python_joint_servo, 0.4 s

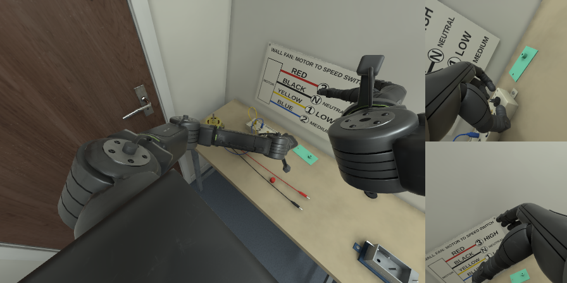R joints 148 4 -124 127 -133 69 25, 484 72 471, 63 68 -37, 75 -65 10, 81, tips 13 -10 103, 18 89 104, 3 90 105, -11 90 102, -24 88 86. L joints 45 34 -68 94 6 -60 48, 598 138 89, 28 21 -94, -93 28 -22, 16, tips 14 -19 90, 14 -60 91, 5 -36 62, -8 -34 55, -18 -33 50. Torso joints 794. Camera 106 56 657, 42 45 -79, 72 -69 0
right.servo_j([2.578, 0.074, -2.162, 2.212, -2.328, 1.211, 0.428])
right.gripper.move(0.081)
right.move_thumb(0.013, -0.010, 0.103)
right.move_index(0.018, 0.089, 0.104)
right.move_middle(0.003, 0.090, 0.105)
right.move_ring(-0.011, 0.090, 0.102)
right.move_little(-0.024, 0.088, 0.086)
left.servo_j([0.794, 0.597, -1.195, 1.647, 0.113, -1.049, 0.843])
left.gripper.move(0.016)
left.move_thumb(0.014, -0.019, 0.090)
left.move_index(0.014, -0.060, 0.091)
left.move_middle(0.005, -0.036, 0.062)
left.move_ring(-0.008, -0.034, 0.055)
left.move_little(-0.018, -0.033, 0.050)
torso.move(0.794)

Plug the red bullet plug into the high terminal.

left.servo_j([0.666, 0.440, -1.098, 1.646, 0.179, -1.041, 1.141])
left.move_thumb(0.014, -0.019, 0.091)
left.move_middle(0.005, -0.036, 0.063)
